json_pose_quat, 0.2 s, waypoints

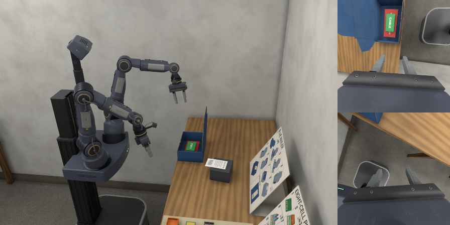R 378 -119 141, 26 1 -97, 50 -86 12, 67. L 507 280 282, 20 -18 -96, -98 1 -20, 50. Base. Camera 817 -1514 1127, -19 87 -45, 98 19 -6
{"right": {"position": [0.378, -0.119, 0.141], "rotation": [0.029, 0.956, 0.264, 0.127], "gripper": 0.067}, "left": {"position": [0.507, 0.280, 0.282], "rotation": [0.009, -0.691, 0.710, -0.135], "gripper": 0.050}, "base": [0.000, 0.000, 0.000]}

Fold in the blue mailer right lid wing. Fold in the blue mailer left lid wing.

{"right": {"position": [0.436, -0.121, 0.155], "rotation": [0.025, 0.930, 0.343, 0.127], "gripper": 0.050}, "left": {"position": [0.524, 0.282, 0.331], "rotation": [0.009, -0.691, 0.710, -0.136]}}
